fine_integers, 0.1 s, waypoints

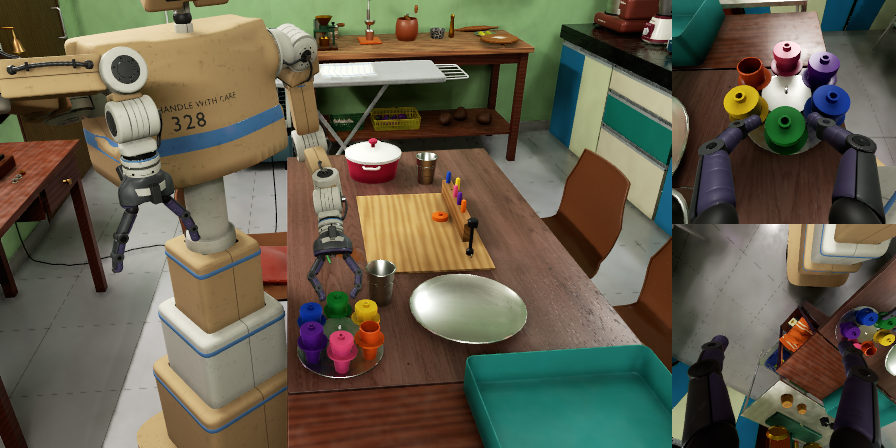R 309 -269 361, 0 0 -100, 0 100 0, 126, tips 0 -74 146, 0 74 147. L 353 112 100, 63 -46 -62, -59 -81 -1, 54, tips 0 36 146, 0 -35 146. Base. Camera 1178 -628 882, -65 59 -48, 68 74 -2
30901,-26919,36102,-12,-31393,-12,12610,0,-7439,14612,0,7364,14674,35274,11155,10001,24769,-8175,12049,5370,0,3558,14595,0,-3472,14646,0,0,0

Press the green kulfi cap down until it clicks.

30901,-26920,36096,-13,-31402,-3,12610,0,-7436,14613,0,7360,14675,36595,13335,11501,24771,-8175,12050,5291,0,3577,14596,0,-3491,14652,54,44,-8
